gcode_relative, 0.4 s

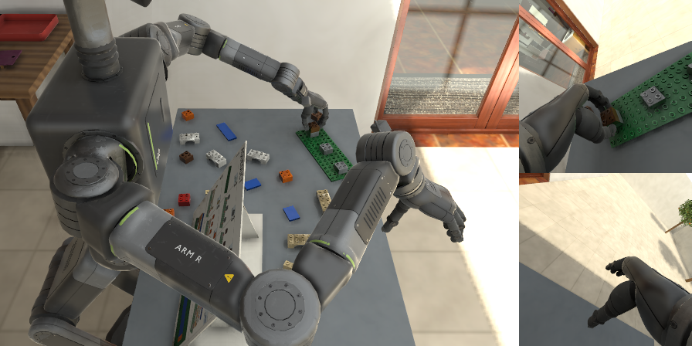R 568 -146 1047, 0 0 -100, 100 0 0, 96, tips 15 -12 123, 21 106 124, 4 106 125, -13 107 122, -28 104 102. L 458 494 804, 1 0 -100, -92 -38 -1, 31, tips 15 -22 124, 24 -67 126, 6 -68 125, -10 -43 56, -22 -42 51. Base. Camera 258 -676 1688, 1 73 -69, 100 -1 0

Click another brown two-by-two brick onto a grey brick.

T2 G91 G1 X0.0 Y0.0 Z0.9 A0.0 B0.0 C0.0 S60.4
T2 M100 (thumb) -0.1 13.9 0.7
T2 M100 (index) 0.0 -17.0 0.6
T2 M100 (middle) 0.0 -16.8 0.7
T2 M100 (ring) 0.2 2.9 8.1
T2 M100 (little) 0.5 2.3 6.7
